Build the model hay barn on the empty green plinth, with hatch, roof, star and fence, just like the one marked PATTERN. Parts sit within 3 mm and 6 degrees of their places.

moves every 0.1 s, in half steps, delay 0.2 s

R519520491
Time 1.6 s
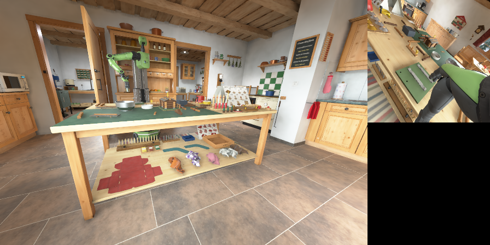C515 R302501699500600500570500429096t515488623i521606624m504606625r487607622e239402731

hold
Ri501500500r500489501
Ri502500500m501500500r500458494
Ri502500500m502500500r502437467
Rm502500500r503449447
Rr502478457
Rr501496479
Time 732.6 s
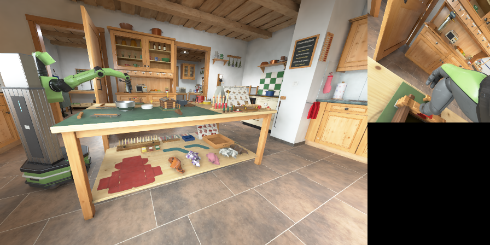C515 R320516674512599505471499596050t515515624i524579626m507579625r490540566e279462593

R457462498497522531500
R455464497495522531500
R458462496493520530500
R458462496494520528500
R462466496495518526500
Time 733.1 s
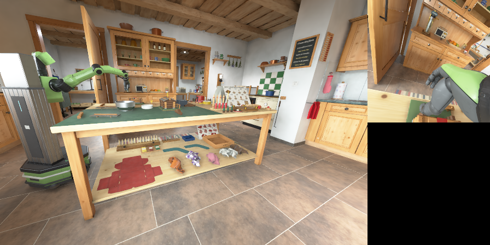C515 R306505673482598501494498600050t515515624i524579626m507579625r490540566e277456590

R469472495495516522500
R478480495494512517500
R486486498497508512500
R492494499
hold
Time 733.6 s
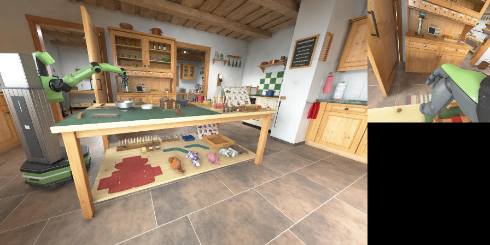C515 R299499672465594501507502600050t515515624i524579626m507579625r490540566e276453587

hold
hold
B498500497
B493500486
B486500471
R502496495 B478501455
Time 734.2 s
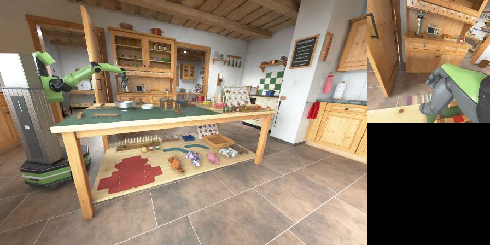C515 R299499671465594501508502600050t515515624i524579626m507579625r490540566e277452587

B471501443
R502496495 B466502433
R500498496 B464502427
B462503424
B462503425
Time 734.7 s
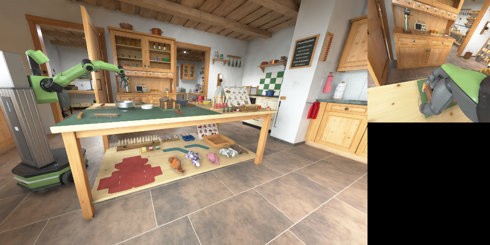C515 R318498631466594507526502596050t515515624i524579626m507579625r490540566e280453557

B464502430
B468502439
B474502449
R500500504 B481501461
B488501477
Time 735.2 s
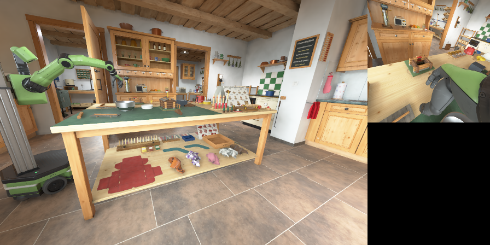C515 R330498572469594516550502587050t515515624i524579626m507579625r490540566e274453509

R499502508 B493501490
B489501488
B476501474
R499496493 B460502457
B448503445
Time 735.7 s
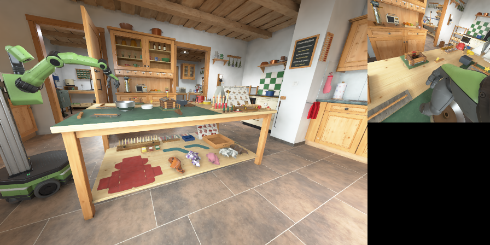C515 R330499551470594518557503582050t515514624i524579626m507579625r490540566e267452488

R496494494 B442504438
R498498499 B442504438
B446503444
B455502454
B469501467
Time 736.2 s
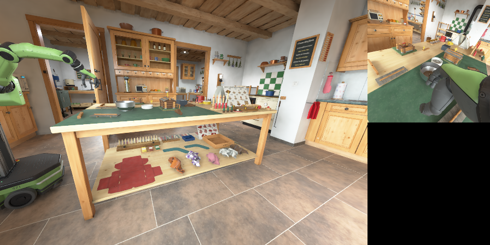C515 R317498494475594524573502569050t515514624i524579626m507579625r490540566e246453451

B485501483
R504504511
hold
hold
hold
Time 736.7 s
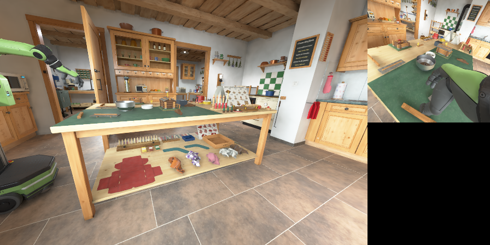C515 R308499474476594526577502563050t515514624i524579626m507579625r490540566e231452431

R499498497
hold
hold
hold
hold
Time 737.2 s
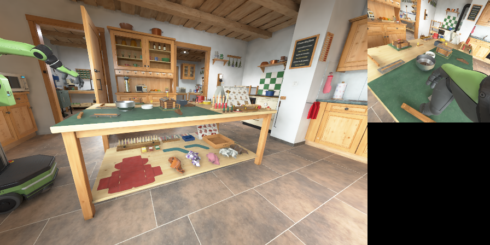C515 R308498474476594526578502563050t515514624i524579626m507579625r490540566e231452432

hold
R500498500 B500500500
R500488500e500488500
R500478500e500478500
R499476502e500476500
R499488502
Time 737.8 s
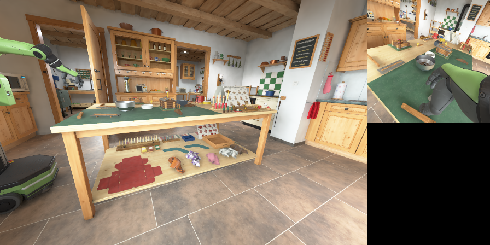C515 R308497473476594526578502563050t515514624i524579626m507579625r490540566e231452431

hold
R500500500
hold
hold
R502510501
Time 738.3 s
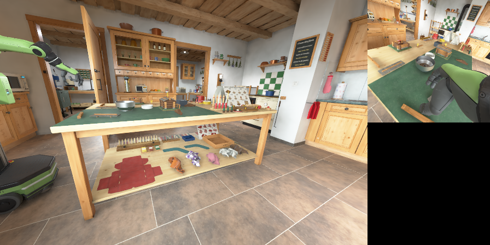C515 R308494473476594526578502563050t515514624i524579626m507579625r490540566e231449431

R504526500
R504550500500502500500
R507568499501502498500
R505588498501504498500
R501600498501504498500
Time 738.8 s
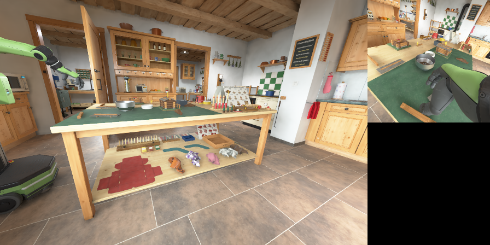C515 R309504473477594526578502562050t515514624i524579626m507579625r490540566e232451430

R497606497499504497500
R493604497499504497500
R488592497499504497500
R486576496499504497500
R488554497
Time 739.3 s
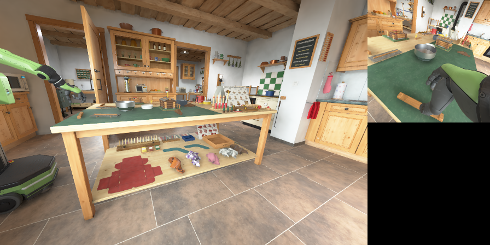C515 R308530473480594527581500559050t515514624i524579626m507579625r490540566e234459424

R492534499498502499500
R496516500
hold
hold
hold
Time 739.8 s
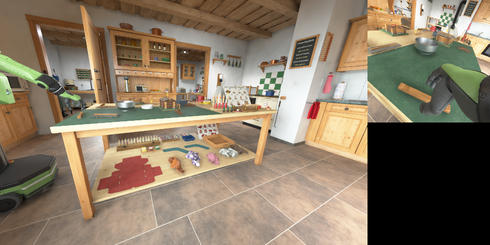C515 R306538472481594527581500558050t515514624i524579626m507579625r490540566e235462423

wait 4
R502504505498502499500
R507512510495504496500t500505500i500495500m500496500
R509524513492506494500t500506500m500495500
R511534514488506492500i500494500m500495500
R507538510490504493500t500504500i500496500m500496500
R502536505492504494500t500502500m500499500
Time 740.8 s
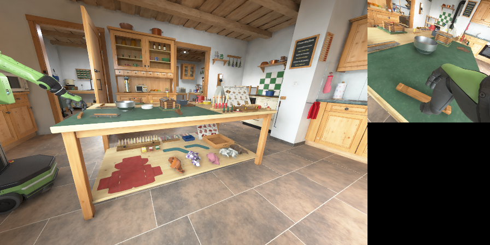C515 R308541473484596524583500556043t515518624i524576626m507576625r490540566e236462425

R499528502495504498500t500507499i500495499m500496499r500500499
R497522501496502498500t500501500i500498500m500499500r500500501
R500512500496500498500t500506499i500496499m500496499r500500499
R500504500498500499500t500498500i500502500m500501500r500500501
hold
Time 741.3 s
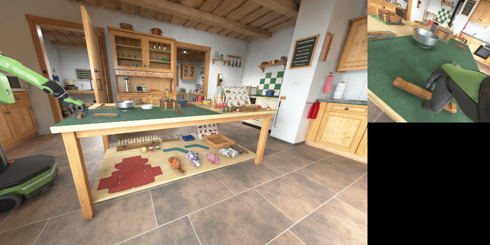C515 R308550475488598518585501553031t515524624i524569625m507571625r490540566e238463429

Rt499501501i500497501m500497501
hold
Ri500495500
Rt500505500i500493500m500495500
Rt500505500i500493500m500495500
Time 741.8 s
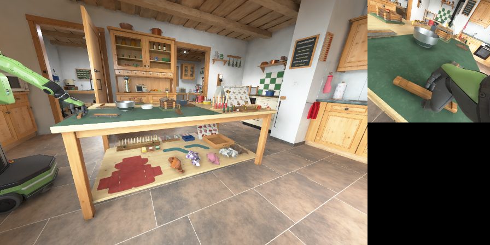C515 R308550475488598517584501553026t515526624i524566626m507567625r490540566e238463429

Rt500505500i500494500m500495500
Rt500499500i500498499m500494500
Rm500494500
Rt501505499i499495499m500499499
Rt501514497i499493499m499498498r500500498
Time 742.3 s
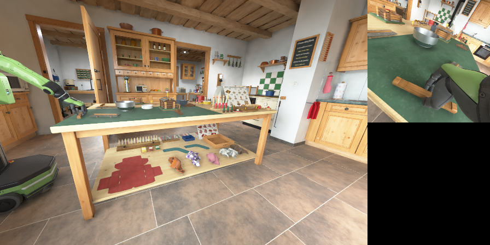C515 R308550475488598517585501553018t515528625i524561626m507561626r490540566e238463429

Rt502520495i499491498m499496497r500500497
R500500500t502519494i498491497m499494497
Ri498489496m500493497r500500497
Rr500500497
Rt502517495r500500497
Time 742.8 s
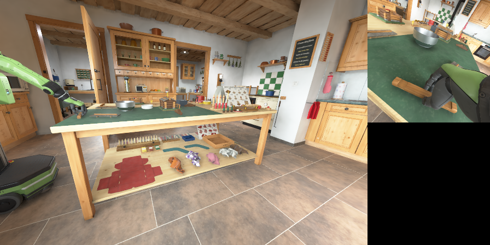C515 R308550475488598517585501553015t515530625i524560626m506561625r490540564e238463429

Rr500500497
hold
Rr500501497
R500494500e500494500
R500484500e500484500
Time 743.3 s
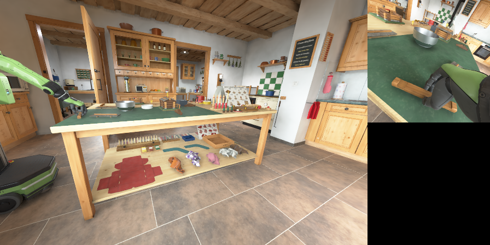C515 R308550475488598517585501553015t515530624i524559626m507561625r490540559e238463429

R500472500r500501499e500472500
R498462499e500464500
R498452499e499456497
R498444499r499501499e499452497
R499444502e498452499
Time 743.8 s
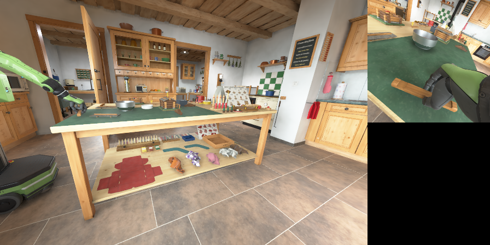C515 R309544475488598517585501553015t514530624i524559626m507561625r490542557e238458429

R499446502e498452499
R498448499e498454499
R498452499e498454499
R498454499e500454500
R497452501e500454500
